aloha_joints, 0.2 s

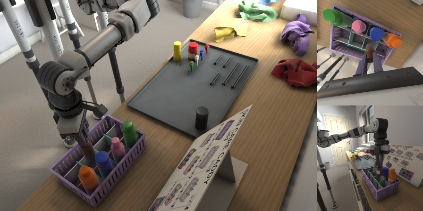R joints 13 106 97 81 73 86 -125, 592 -472 954, 0 0 -100, 54 -84 0, 17. Torso joints 614. Base. Camera 1037 -719 1554, -40 56 -73, 84 54 -5
[0.221, 1.851, 1.684, 1.410, 1.275, 1.503, -2.177, 0.15, 0.614, 0.000, 0.000, 0.000]

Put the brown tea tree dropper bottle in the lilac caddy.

[0.222, 1.837, 1.696, 1.415, 1.286, 1.488, -2.179, 0.00, 0.614, 0.000, 0.000, 0.000]
